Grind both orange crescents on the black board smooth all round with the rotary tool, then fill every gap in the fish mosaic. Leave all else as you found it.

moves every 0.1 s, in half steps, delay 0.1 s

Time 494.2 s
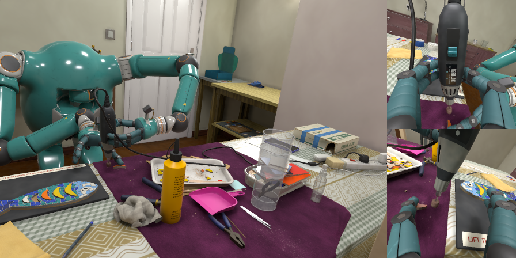C519 R434605450549531419425469442126t500426646i512574647m488574647e346613463 L442579447413509452451476584039t500528645i512471647m488472646e497532538

Rt500497499
Rt500497498
hold
Rt500496498
hold
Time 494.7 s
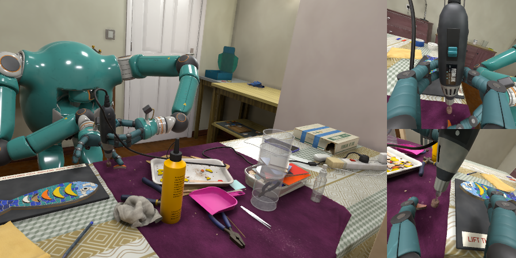C519 R434605450549531419425469442126t500425645i512574647m488574647e346613463 L442579447413509452451476584039t500528645i512471647m488472646e497532538

Rt500497499
hold
Rt500498499
L503494495
L503488491
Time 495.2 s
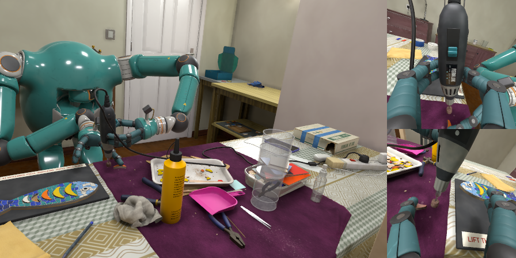C519 R434605450549531419425469442126t500425645i512574647m488574647e346613463 L442579447413509452451476584039t500528645i512471647m488472646e497532538

L509480491
Rt500498500 L518474492
Rt500499500 L532472500
L538470506
L544470511
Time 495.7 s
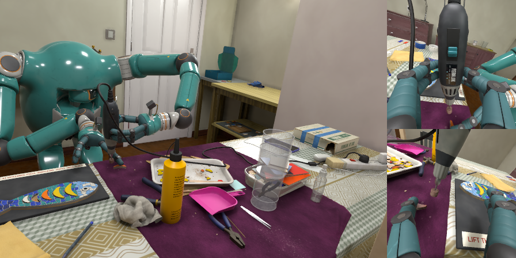C519 R434605450549531419425469442126t500425646i512574647m488574647e346613463 L446574446413509452451476584039t500528645i512471647m488472646e497530538

L544470513
L539474510
L528478508
Rt500498499 L516488503
hold
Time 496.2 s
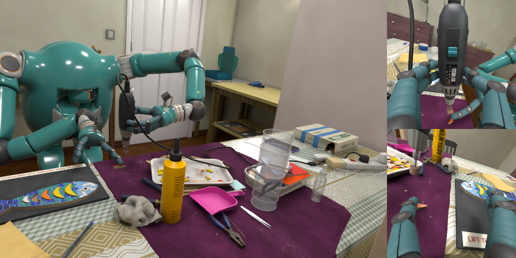C519 R434605450549531419425469442126t500426646i512574647m488574647e346613463 L456567449413509452451476584039t500528645i512471647m488472646e499527542

hold
hold
hold
hold
hold
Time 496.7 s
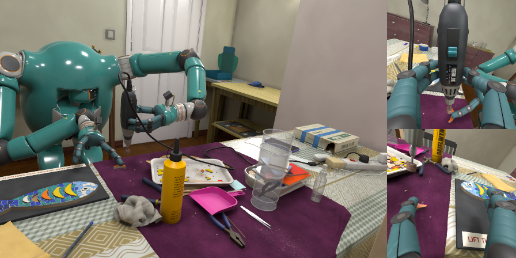C519 R434605450549531419425469442126t500426646i512574647m488574647e346613463 L457566449413509452451476584039t500528645i512471647m488472646e499527543

hold
hold
hold
hold
Rt500499500
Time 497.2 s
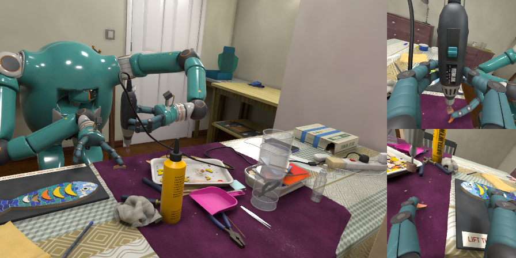C519 R434605450549531419425469442126t500426646i512574647m488574647e346613463 L457566449413509452451476584039t500528645i512471647m488472646e499527543

hold
hold
hold
hold
Rt500498499
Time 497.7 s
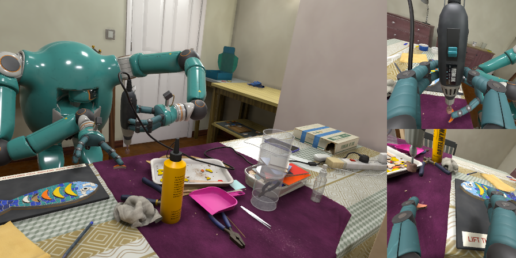C519 R434605450549531419425469442126t500426646i512574647m488574647e346613463 L457566449413509452451476584039t500528645i512471647m488472646e499527543

hold
hold
hold
Rt500497499
hold
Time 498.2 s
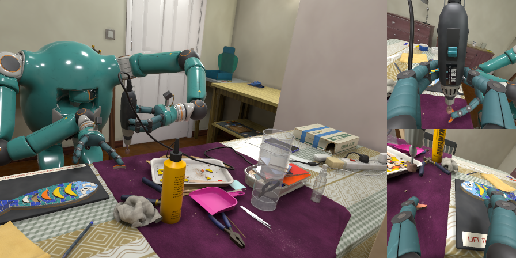C519 R434605450549531419425469442126t500426646i512574647m488574647e346613463 L457566449413509452451476584039t500528645i512471647m488472646e499527543

L502498499
R499512498t500497498 L503496508497492499500e503484516
R499506498 L504494518492482496500e513478546
R499498496t500497498 L504490532488472496500
R499488496 L506488542485466494500
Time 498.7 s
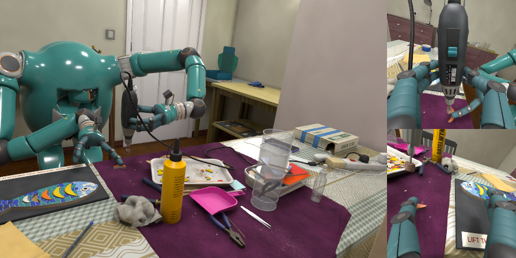C519 R434605450549532419425468442126t500425645i512574647m488574647e346613463 L457566450416509446446479581039t500528645i512471647m488472646e500524547

R499466503e519502506 L507486546485462492500
R496440508t500501501e528512527 L505486547485460492500
R492420515502494499500e532516538 L505488547483462493500
R491408518506486500500t500502502e537500522 L504488545483464493500
R496406512515470499500t500502501e533482491 L501490535487470494500
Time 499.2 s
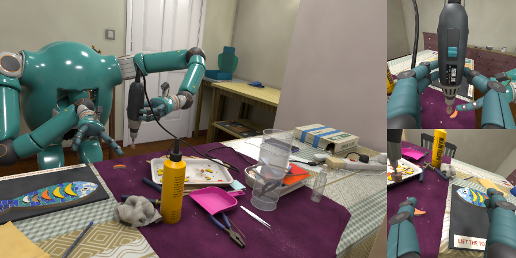C519 R433593451550533420427466441126t500423645i512574647m488574647e351614467 L460562461440504420420493559039t500528645i512471647m488472646e506526574

R504406505522456497500e527470472 L500492525492478494500
R507406502526448496500e528464470 L500496513
R507408502526446496500e535460472 L501498504497498499500
R509410503526446496500e539452470
R512414504526450496500e527440453
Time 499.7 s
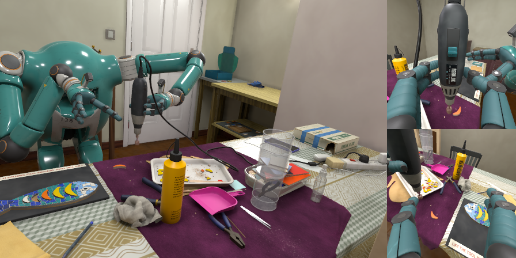C519 R435568454576544453456482412126t500425646i512574647m488574647e360607462 L460561467454500411411499546039t500528645i512471647m488472646e506529585

R514428510522464495500e515438449
R517448513515482495500e510450459
R525468517508502493500e511464475
R528482520504516494500e521476493
R531494523501526496500 L498496501499498498500
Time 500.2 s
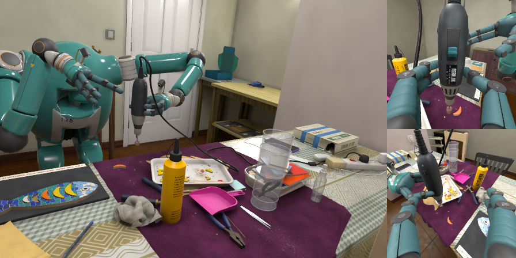C519 R440551457587546480478499402126t500425646i512574647m488574647e366592451 L460561467454500411411499546039t500528645i512471647m488472646e506529584

R531500523499532496500
R525502519499528496500 L500498500500500500500
R519500513499520496500
R509500508499510498500
hold
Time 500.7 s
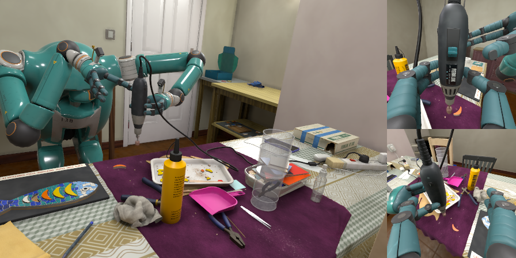C519 R447550461581542460456500410126t500425646i512574647m488574647e375588455 L460561467455500411411500545039t500528645i512471647m488472646e506529584

hold
hold
hold
hold
R500500500 L499498503
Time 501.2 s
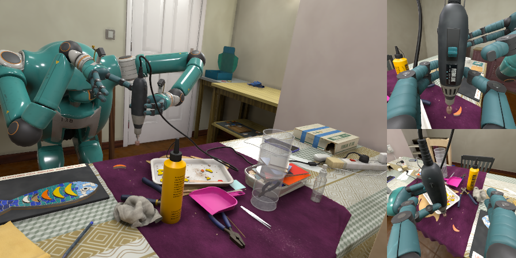C519 R447551462581542459455500411126t500425646i512574647m488574647e375588455 L460561467455500411411500545039t500528645i512471647m488472646e506529584

hold
hold
hold
hold
hold
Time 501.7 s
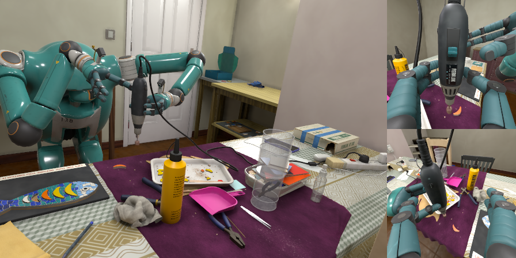C519 R447551462581542459455500411126t500425646i512574647m488574647e375588455 L460561467454500411411500546039t500528645i512471647m488472646e506529585

hold
hold
hold
hold
hold
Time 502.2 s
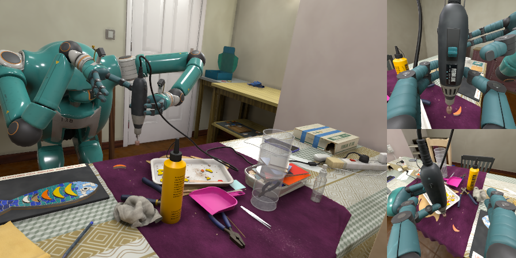C519 R447551462581542459455500411126t500425646i512574647m488574647e375588455 L460561467455500411411500545039t500528645i512471647m488472646e506529585

hold
hold
hold
R500500500
R505502496
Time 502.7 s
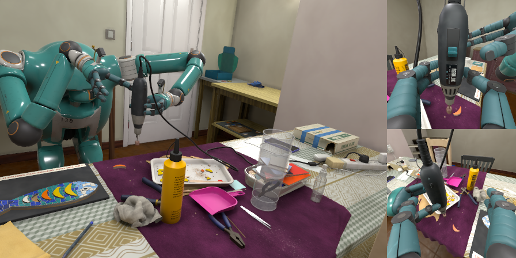C519 R447551462581542459455500411126t500425646i512574647m488574647e375588455 L460561467455500411411500545039t500528645i512471647m488472646e506529585

R511506494
R518512490
R523514486
R525516485
R525516487
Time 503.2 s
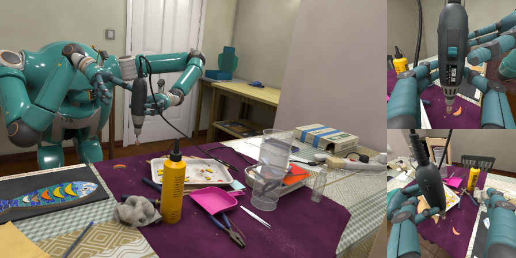C519 R451553460581543459455500411126t500425646i512574647m488574647e374590455 L460561467455500411411500545039t500528645i512471647m488472646e506529585

R522512489
R517508488e494500496
R507500489
R500490494
R499484496
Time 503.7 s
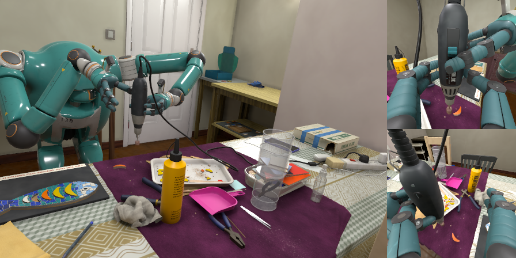C519 R456556456581543459455500411126t500425646i512574647m488574647e373590455 L460561467455500411411500545039t500528645i512471647m488472646e506529585

R500482500
R498480501
R498480501
R499482498
R500482500
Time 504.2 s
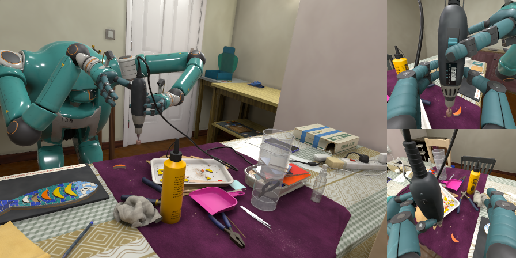C519 R455551456581543459455499411126t500424645i512574647m488574647e375587455 L460561467454500411411500546039t500528645i512471647m488472646e506529585

R500488500
R500490500
hold
Rt500502501
R501504504
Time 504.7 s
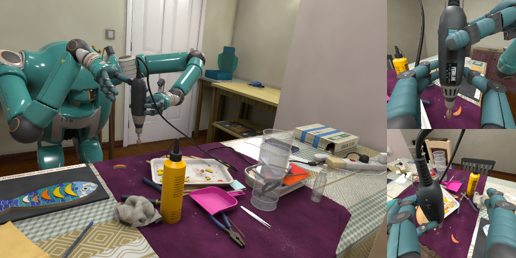C519 R456548456581542459455499411126t500424645i512574647m488574647e377585454 L460561467454500411411500546039t500527645i512471647m488472646e506529585

R501506508t500503501
R489502516
R476494523t500503501
R467488528e504492499
R466484526t500499500e506488498
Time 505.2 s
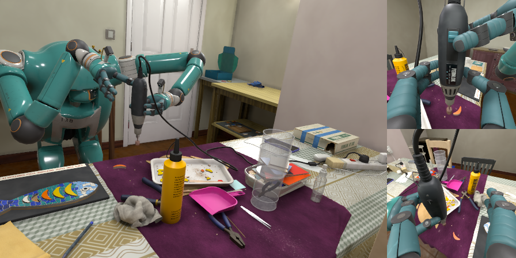C519 R453548459581542459455500411126t500426646i512574647m488574647e377586455 L460561467454500411411500546039t500528645i512471647m488472646e506529585

R478490516e506492498
R492498507
hold
hold
hold
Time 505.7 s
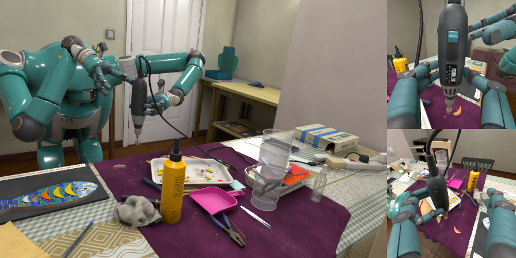C519 R449546463581542459455500411126t500425646i512574647m488574647e378584455 L460561467455500411411500545039t500528645i512471647m488472646e506529585

R486504490501486502500
R470510478501472504500
R461514471501466504500e434524467
R461512473501466504500e425512459
R462512475501466504500e430512468
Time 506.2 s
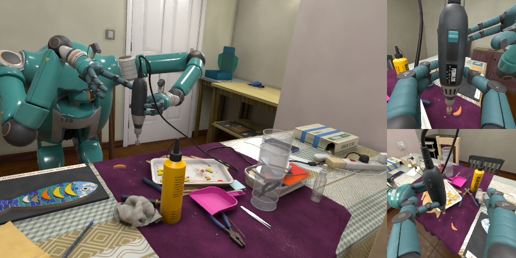C519 R444548459586544473470500405126t500425646i512574647m488574647e370588451 L460561467455500411411500545039t500528645i512471647m488472646e506529585

R465512478501468504500e446514482
R479508486501480504500
hold
hold
hold
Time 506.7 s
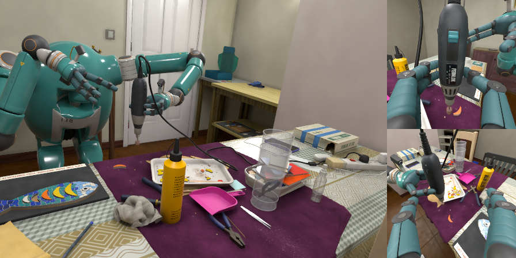C519 R437550455588547493492500400126t500425646i512574647m488574647e359590446 L460561467455500411411500545039t500528645i512471647m488472646e506529585

hold
Re472484480
Re446466459
R498498501499500498500e434454453
Re435448456
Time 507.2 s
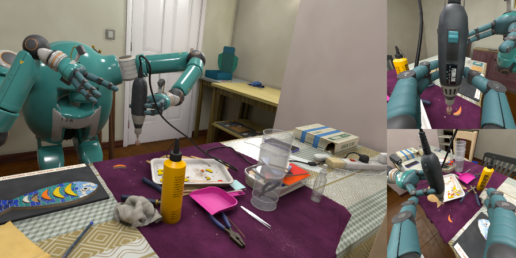C519 R437550455588547492491500400126t500425646i512574647m488574647e353587442 L460561467455500411411500545039t500528645i512471647m488472646e506529585

Re436442460
R500500500e440438465
Re444436470
Re446432476
Re449430481
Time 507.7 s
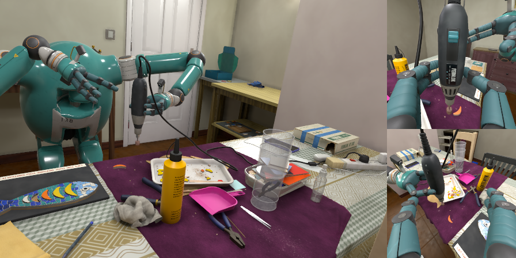C519 R437550456588547492491500400126t500425646i512574647m488574647e337571432 L460561467454500411411500546039t500528645i512471647m488472646e506529585

Re453430486
Re454430490
Re460430494
Re474446498
hold
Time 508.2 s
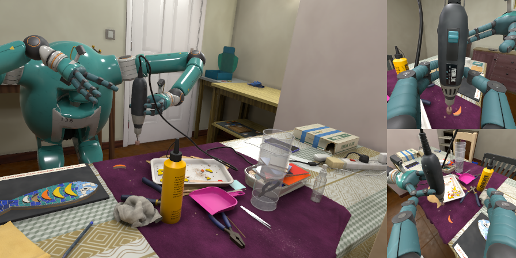C519 R437550455588547492491500400126t500425646i512574647m488574647e325552428 L460561467454500411411500546039t500528645i512471647m488472646e506529585

hold
hold
R498500501i500499500 L501494502
R495500497t500509500i500490500m500491500 L506476513500504500500
R489498493t500512500i500488500m500488500 L515454525500510500500
